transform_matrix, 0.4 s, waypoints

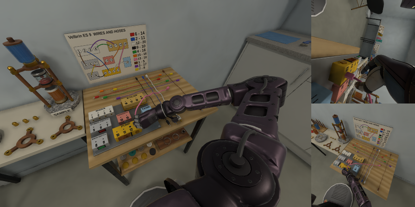R 400 -177 98, 81 25 -53, -29 96 0, 14, tips 12 21 104, 13 58 106, 5 36 62, -8 34 55, -18 33 50. Base. Head -39 47. Camera 113 -53 531, 53 -43 -73, -63 -78 0
matrix: -0.508 -0.295 0.809 0.400 -0.157 0.956 0.249 -0.177 -0.847 -0.001 -0.532 0.098; gripper: 0.014; thumb: 0.012 0.021 0.104; index: 0.013 0.058 0.106; middle: 0.005 0.036 0.062; ring: -0.008 0.034 0.055; little: -0.018 0.033 0.050
base: 0.000 0.000 0.000
head: -0.677 0.814

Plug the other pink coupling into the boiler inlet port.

matrix: -0.535 -0.147 0.832 0.396 -0.079 0.989 0.124 -0.213 -0.841 0.001 -0.541 0.118; gripper: 0.018; thumb: 0.012 0.018 0.104; index: 0.012 0.060 0.105; middle: 0.005 0.037 0.062; ring: -0.008 0.034 0.056
